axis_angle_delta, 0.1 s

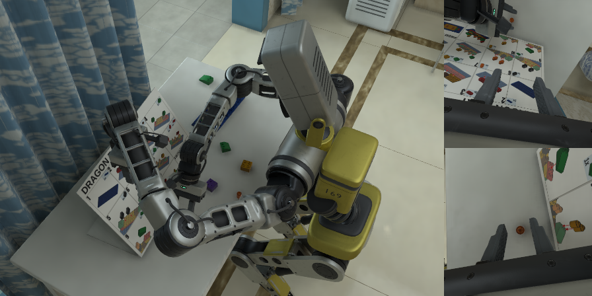R 319 266 51, -7 52 -85, 99 12 -1, 38. L 400 320 301, -1 0 -100, -13 99 0, 53. Base. Camera -128 811 1274, 30 -54 -79, -88 -48 0

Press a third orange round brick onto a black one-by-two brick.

right position: 0.0 -0.1 0.0; rotation: 0.50 -0.54 0.68 0.2
left position: 0.0 0.0 0.0
base: 0.0 0.0 0.0
